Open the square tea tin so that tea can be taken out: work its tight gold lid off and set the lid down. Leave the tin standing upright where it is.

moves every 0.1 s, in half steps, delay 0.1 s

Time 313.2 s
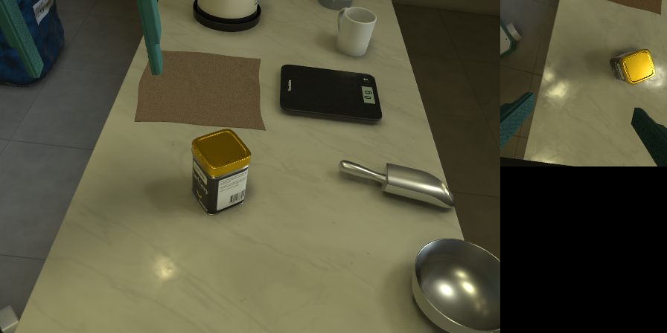C545 R461584370510599511599490504128e384548305

hold
R502504501504504499500
R508512506508510498500
R515520508515516494500
R518526511521522492500
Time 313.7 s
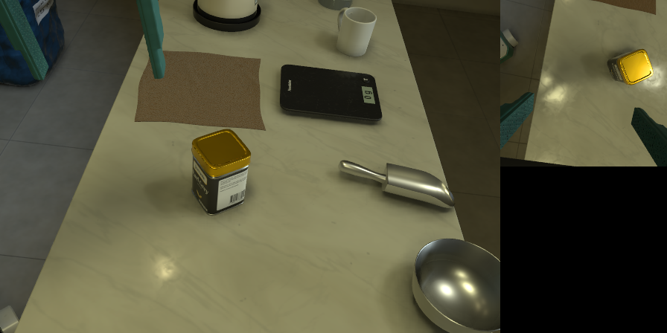C545 R462585371512598514599488498128e383549304

R520530511522526491500
R521532515523528493500
R522532512523528493500
R524532512524528491500
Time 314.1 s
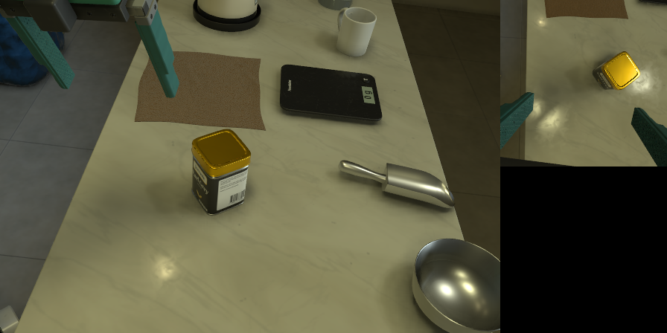C545 R467592373522594527596485477128e381557298

R522530512524526491500
R522530510522526491500
R524530512522526491500
R524530510522528491500
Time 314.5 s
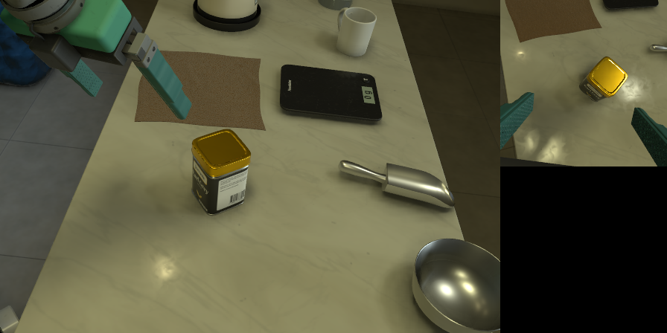C545 R472599376534587537588484455128e377567292

R522530510522528491500
R522530510524526491500
R524530510524526491500
R523530508522526491500
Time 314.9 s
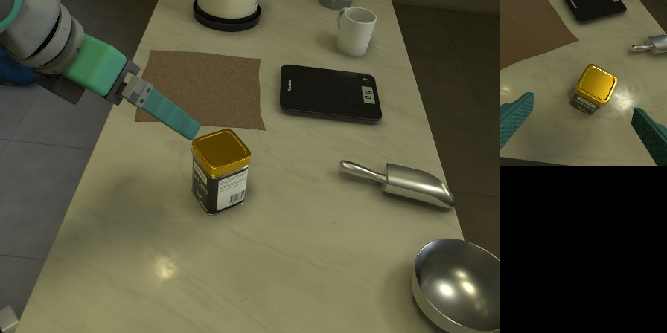C545 R477605378548577543576489436128e373577288

R523528508522528491500
R523528508522528491500
R519526507521524492500
R516520506517518493500
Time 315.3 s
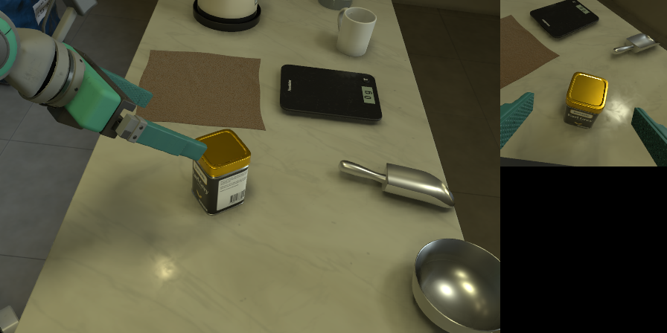C545 R482612380561566543561496421128e370587285

R509514503511512495500
R504506501
hold
hold
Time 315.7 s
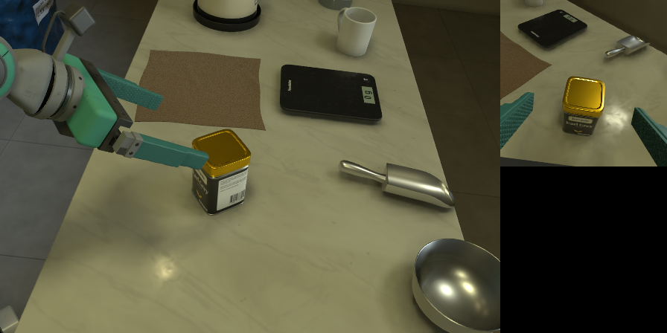C545 R484614380566562543554500416128e368594285

R501504502
R508524506505502494500
R517546509507502488500
R523566514509502483500
